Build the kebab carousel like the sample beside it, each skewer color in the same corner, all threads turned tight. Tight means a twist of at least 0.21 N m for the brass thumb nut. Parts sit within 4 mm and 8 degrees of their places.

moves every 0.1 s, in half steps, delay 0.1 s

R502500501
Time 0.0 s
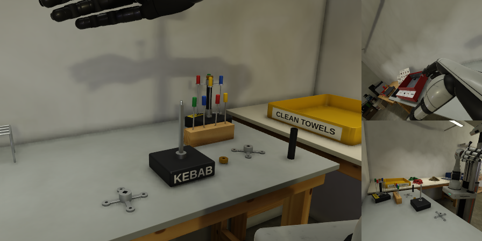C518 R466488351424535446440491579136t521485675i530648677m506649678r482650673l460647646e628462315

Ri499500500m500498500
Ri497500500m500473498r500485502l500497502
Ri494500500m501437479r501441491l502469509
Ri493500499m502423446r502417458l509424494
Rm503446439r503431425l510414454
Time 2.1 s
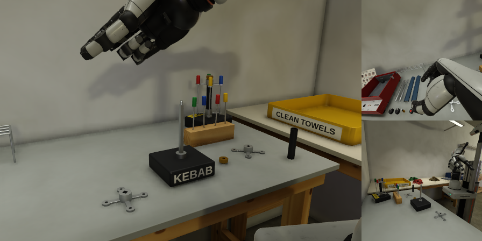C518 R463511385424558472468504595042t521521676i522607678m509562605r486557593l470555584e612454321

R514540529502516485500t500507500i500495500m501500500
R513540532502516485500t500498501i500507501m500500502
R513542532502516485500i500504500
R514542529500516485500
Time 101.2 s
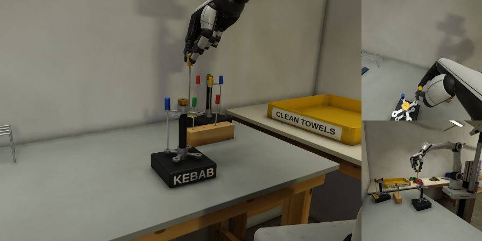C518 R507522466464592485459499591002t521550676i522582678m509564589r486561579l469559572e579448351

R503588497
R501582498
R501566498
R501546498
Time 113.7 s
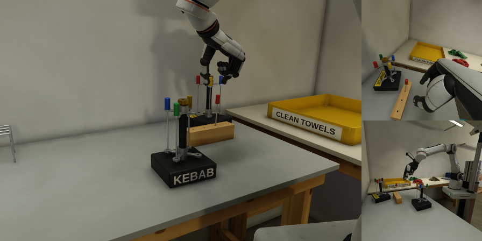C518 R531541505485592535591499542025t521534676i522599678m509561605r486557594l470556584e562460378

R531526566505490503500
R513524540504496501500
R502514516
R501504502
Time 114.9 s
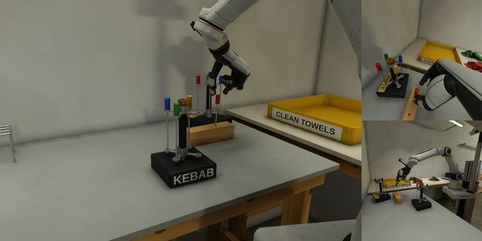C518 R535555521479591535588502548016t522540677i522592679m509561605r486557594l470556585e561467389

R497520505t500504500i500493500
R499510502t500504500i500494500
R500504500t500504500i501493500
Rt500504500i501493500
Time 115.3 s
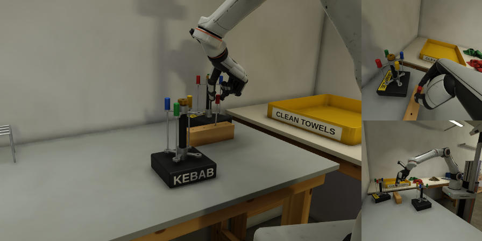C518 R534560523479591535588502548007t522544677i522584679m509562605r486557594l470556585e560469391

Rt500504500i501493500
Rt499500500i500496499
Rt500506498i501493497m500500499r500500499l500500499
Rt501512496i502489495m500500496r500500496l500500496
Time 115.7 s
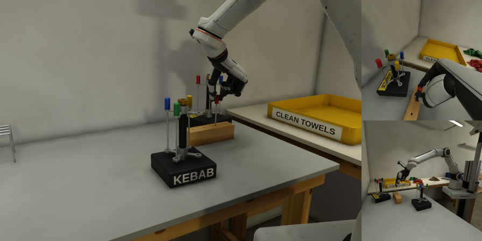C518 R534560523479591535588502548004t521545677i523579679m509562605r486557594l470556585e560469390

Rt502517495i503486495m500500495l501500496
Rt501515496i502486495m500500495r500500496l501501496
Rm500500495r500500496l501501496
Ri502485495m500500496r500501496
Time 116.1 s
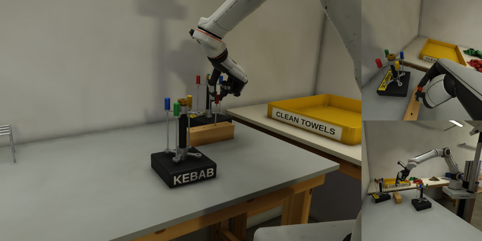C518 R534560523479591535588502548001t521548676i523579678m509562600r486557589l470556580e560469391

R503494497t502513496i503486495m500500496r500501496l500501497
R503474497t502512497i502487496m500500496r500501496l500501497
R503450497t502511497i502488496m500500496r500501496l500501497
R503426495500498500500i501489496m500500496r500501496l500501497
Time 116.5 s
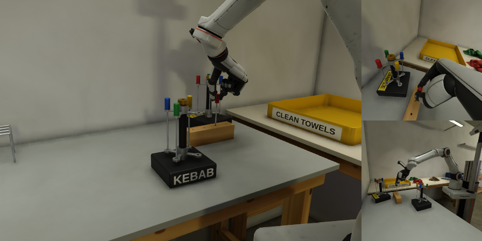C518 R534556523478591535588502548002t521547676i523579678m509562594r486558584l470558576e561467389

R505416486500494500500t501510497m500501496l500501497
R499410459500484500500i501490496r499502498l500501498
R492414427500472500500m500502498
R487422408499460498500i502491497r499502499
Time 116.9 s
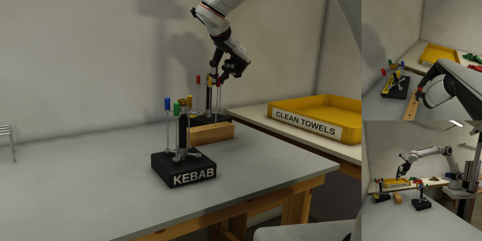C518 R533539517476591533583502555003t521547676i523579678m509563590r486559580l469559573e566458377

R485430402499454498500t502510498r500502499
R485438402499452498500
R486444404499450498500i501490497
R485446402498448499500
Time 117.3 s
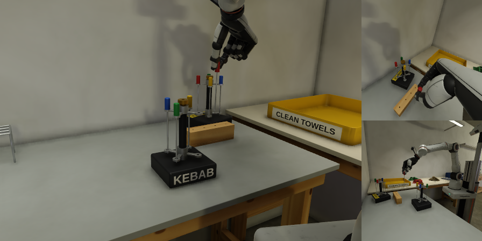C518 R530524496468591525561499580003t522547676i524579678m509564589r486561580l469559572e576449354

R483448401498448499500
R482450397498448499500
R481450393498450499500
R481456395498456501500
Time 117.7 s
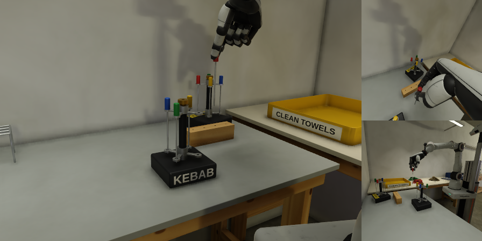C518 R526514473463592512526498596003t522547677i523579678m509564589r486561579l469559572e585447335

R481466401498464501500
R485484423498474501500
R489502453496484501500
R494508479
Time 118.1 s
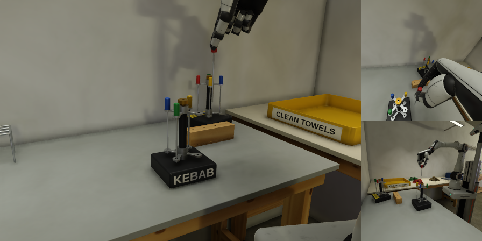C518 R522508454462593504504497600003t522547677i523579678m509564589r486561579l469559572e590449323

hold
R502500499
hold
hold
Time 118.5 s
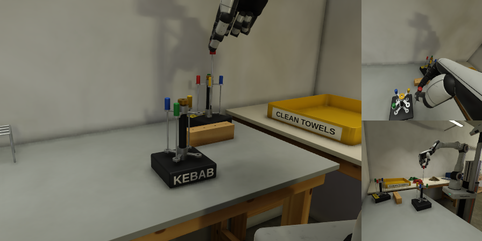C518 R522509452462592502502499600003t522547677i523579678m509564589r486561579l469559572e590449323

hold
hold
R500500500
hold
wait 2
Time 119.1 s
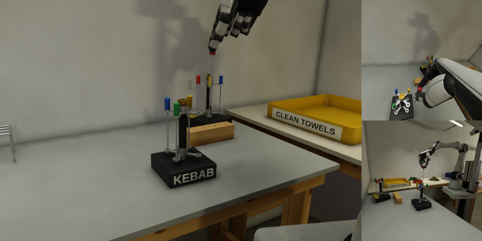C518 R522509453462592501502499600003t522547677i523579678m509564589r486561579l469559572e590449323

R486504495
R469508492
R462516490
R466518491
R479520493
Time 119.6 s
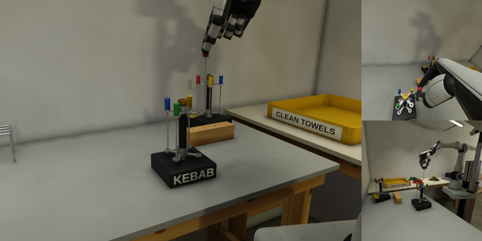C518 R515512451462593501502499600003t522547677i523579678m509564589r486561579l469559572e590448325

R495518497
R502512499
hold
hold
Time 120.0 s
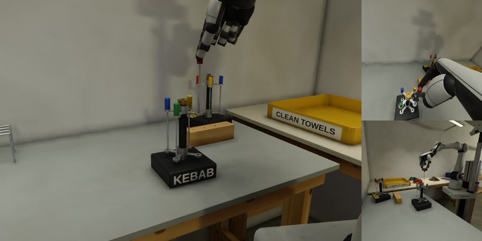C518 R513515450462592501502499600003t522547677i523579678m509564589r486561579l469559572e590448325

hold
R502522499
R502548499
R502570501
R504580501
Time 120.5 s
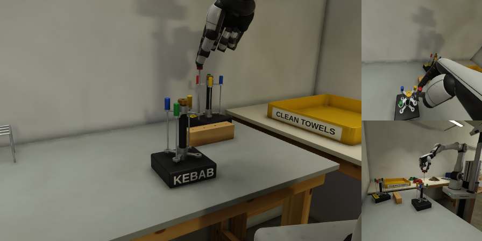C518 R513522450462592501502500600003t522547677i523579678m509564589r486561579l469559572e589448327

R504586501
R504584499
R502566499
R502548499
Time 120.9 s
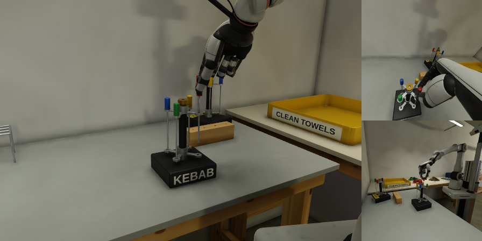C518 R514540451462592501502500600003t522547677i523579678m509564589r486561579l469559572e587448331

R502536499
R504528499
R504516499
R502504501
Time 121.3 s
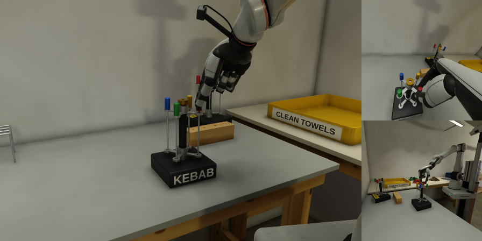C518 R514548451462592501502500600003t522547677i523579678m509564589r486561579l469559572e586447334

hold
hold
hold
R501500498t501505499i501495499
R501500496t500501500i500499500
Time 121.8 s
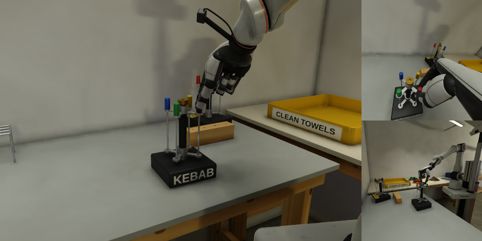C518 R514548451462592501502499600003t522547677i523580679m509564589r486561579l469559572e586447334

Rt500499500i500501500
R503498495t500498500i500501500
Rt500498500i500502500
R501494498t500497500i499503500
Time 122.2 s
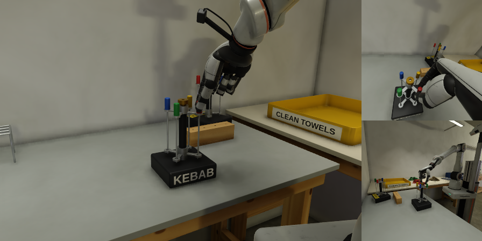C518 R514548450462592501502499600007t522545677i523581679m509564589r486561579l469559572e586447333

R504478501t500493500i498512499m500497504r500497504l501498504
R509458504500498500500t500488500i499516499m500499505r500496505l500498504
R515444502500490500500i499514500m500498510r500497509l501497508
R516438498500480500500t500495500m500500507r500499507l500499505
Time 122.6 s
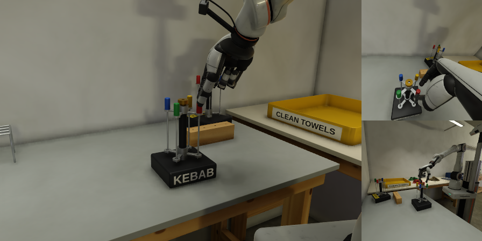C518 R515541451462592500499499600024t521534677i522597678m509562595r486557585l469557577e587448330

R514446492500474500500t500500499m500500504r500499505l501500504
R511460489500470500500t500501500m500500503r500500503l501500502
R509472487498466501500m500500503r500500503l501500502
R509476487498464501500r500500503l500500502
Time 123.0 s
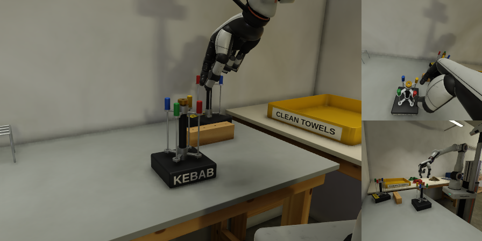C518 R518532448463593492478500597025t522534677i521599679m509562601r486557591l470556582e587448328

R512474482501458502500m499500503l500500502
R513472478501452502500m499500503
R514468475498448501500m500500503l501499501
R515466473498444501500l501499501
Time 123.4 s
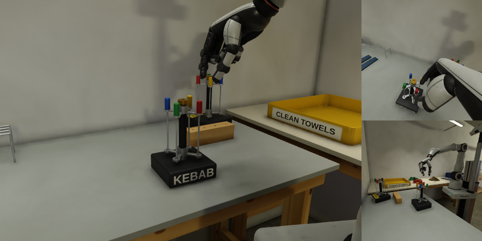C518 R520525443468593480446499584025t522534677i522599679m509561604r486557593l470556584e585447331

R517466470498450501500
R516472475498464501500
R510482483498480501500
R506494492
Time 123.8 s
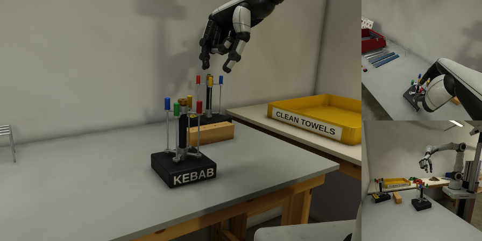C518 R523519438474593473425498567025t522534677i522599679m509562605r486557593l470555584e584447335

R503500497496498499500
hold
hold
R500502500500502500500
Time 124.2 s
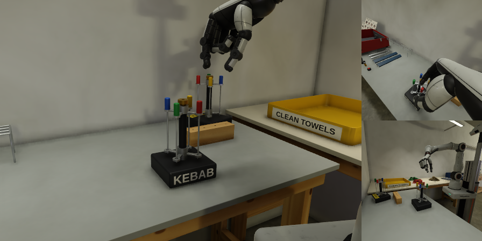C518 R523519437474592471425499566025t522534677i522599679m509562605r486557594l470555584e584447336

R500516506500512500500
R497532513500524500500
R495546520500538500500
R496552522501552498500
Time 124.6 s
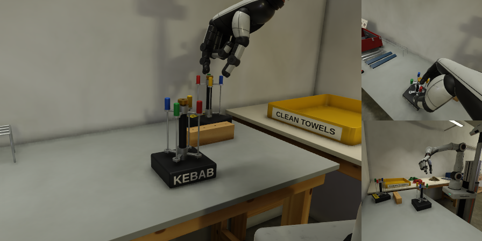C518 R522526440470592475437500578025t522534677i522599679m509562605r486557594l470555584e584447334

R495550520501556498500
R495544518502554499500
R494538516504548499500
R493534512503540497500
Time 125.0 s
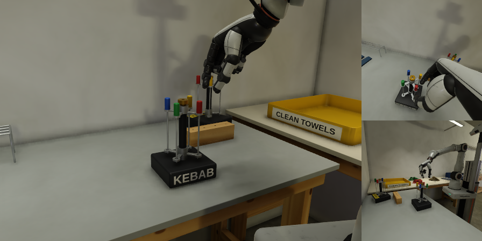C518 R521536445463592488471501596025t522534677i522599679m509562605r486557594l470555584e586448328

R493530512501534498500
R493530512502532499500
R490534515502528499500
R486536516502526499500
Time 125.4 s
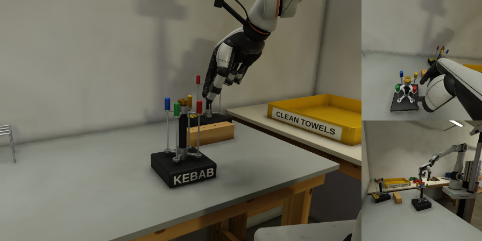C518 R518543449462592497494501600025t522534677i522599679m509562605r486557594l470555584e587448329

R484536517502518499500
R483530515
R490520509
hold
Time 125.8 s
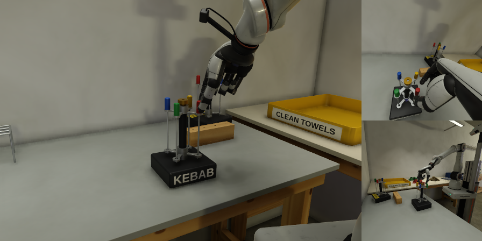C518 R515550452462593500502500600025t522534677i522599679m509562605r486557594l470555584e585447335

R502498499
hold
hold
R501500502
R500498506
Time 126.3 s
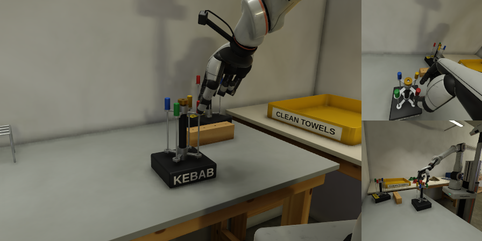C518 R515549452462593501502500600025t522534677i522599679m509562605r486557594l470555584e585447335

R501498510
R502498508
hold
hold
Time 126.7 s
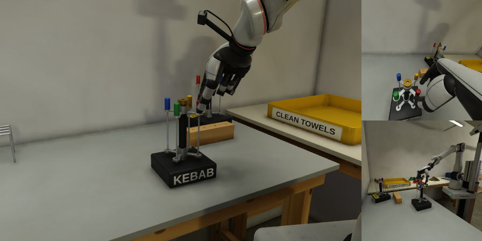C518 R514549454462593501502500600025t522534677i522599679m509562605r486557594l470555584e584447337

hold
R503498495
R512488492500498500500
R525474491500496500500
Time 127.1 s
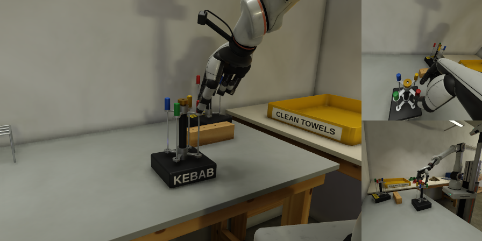C518 R515549454462593501502500600025t522534677i522599679m509562605r486557594l470555584e585447335

R524470504500490500500
R513480523500482500500
R507486540500478500500
R500494546500474500500
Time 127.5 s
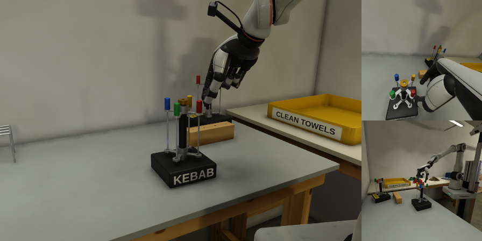C518 R519544456463593497492500600025t522534677i522599679m509562605r486557594l470555584e584447337

R489502551500468500500
R481510557500466500500
R472516557502468501500
R470520548502474501500
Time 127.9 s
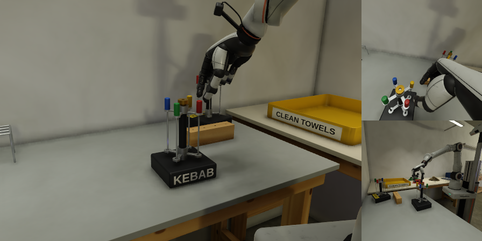C518 R516545467465593488469501595025t522534677i522599679m509562605r486557594l470555584e579449355

R468520527501484502500
R474516509
R485508500
hold
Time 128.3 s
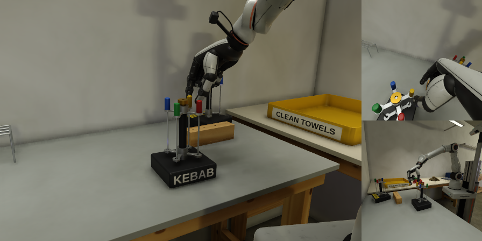C518 R509550473466593484459501591025t522534677i522599679m509562605r486557594l470555584e576451363

hold
hold
hold
hold
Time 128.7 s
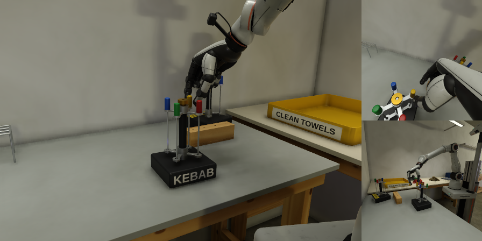C518 R509550473466593485460500592025t522534677i522599679m509562605r486557594l470555584e576451363

R503496497
hold
hold
R501498498
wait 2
R498498499
R494498500
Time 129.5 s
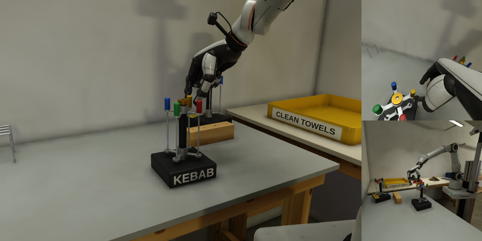C518 R509549473466593485460500592025t522534677i522599679m509562605r486557594l470555584e576451363

R494498500
R494498500
hold
hold
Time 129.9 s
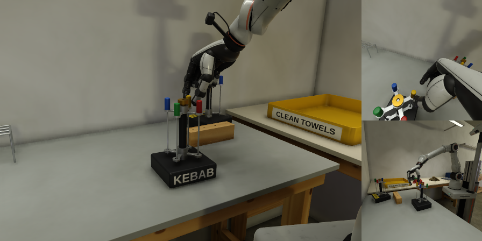C518 R507549473466593485460500592025t522534677i522599679m509562605r486557594l470555584e576451363

R503498497
R507498496
R518486499
R529470500
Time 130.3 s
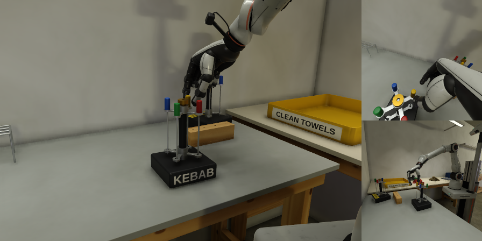C518 R509549473466593485460500592025t522534677i522599679m509562605r486557594l470555584e576451363

R537444492
R542424478
R533414462
R520416451
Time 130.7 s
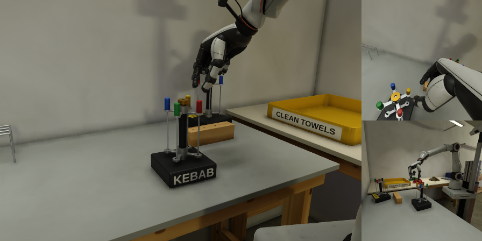C518 R516534469465593485460500592025t522534677i522599679m509562605r486557594l470555584e580449353

R511432456
R508452469
R506474484
hold
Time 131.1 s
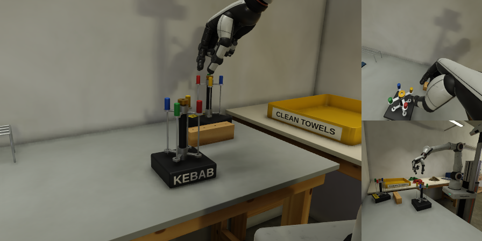C518 R518523462465593485460500592025t522534677i522599679m509562605r486557594l470555584e582448344

hold
hold
R501498498
Ri500501500
Rt499491502i501511502m499502509
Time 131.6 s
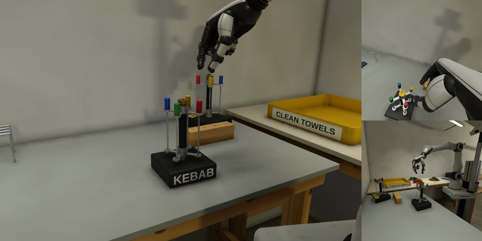C518 R518523462466593485460500592025t522534677i522599679m509562605r486557594l470555584e582448344

Rt499475502i501528502m498513541
Rt500460500i509540499m496548565
Rt501461497i508535497m500577558
Rt501475496i504517497m502572528
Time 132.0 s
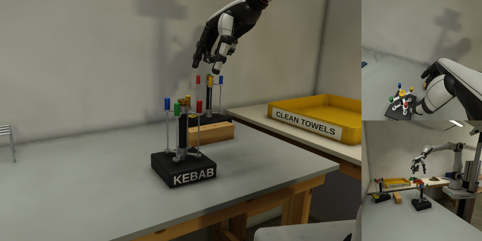C518 R518523462466593485460500592108t521495678i529640679m506607673r486557594l470555584e582448344

Ri505508498m503536504
Rm502515499
hold
Ri501501500m500504501
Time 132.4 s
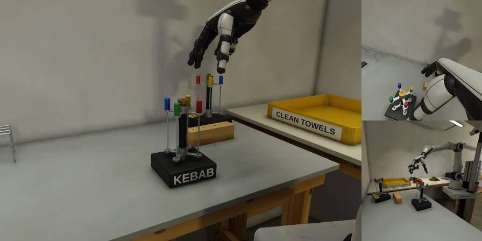C518 R518523462466593485460500592136t522484675i534648677m509648678r486557594l470555584e582448344

R497500497502500499500t500504501i500492501m500492500
R490502492503498495500t500509501i500486501m500487500
R480504487504498493500t500513501i500486500m500488500
R473508485505498488500t500513500i500489500m500488500
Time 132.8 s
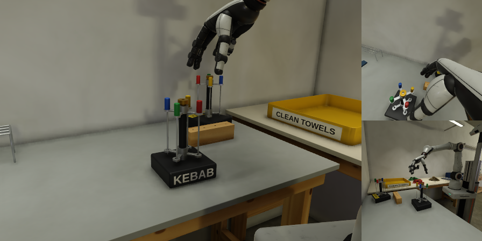C518 R516524461469594486459500591120t522494677i534635678m509637678r486557594l470555584e582447344

R471510485506498486500t500512500i500488500m500488500
R472510487508496485500t499512500i500487500m500488500
R473508485508496485500t500513500i500488500m500488500
R477510484508498483500t500512500i500488500m500488500
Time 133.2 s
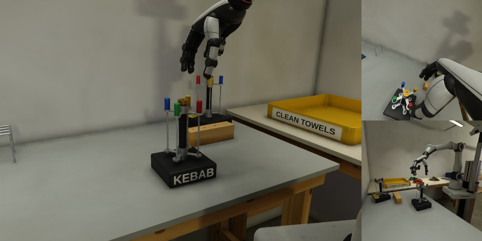C518 R510527458480597491457500590089t521510677i534619678m509622678r486557594l470555584e582447342

R475510486508498483500t500511500i500488500m500488500
R476510488506496486500t500510500i500488500m500488500
R476512488506496486500t500510500i500488500m500488500
R475518486508496485500t500510500i500488500m500488500
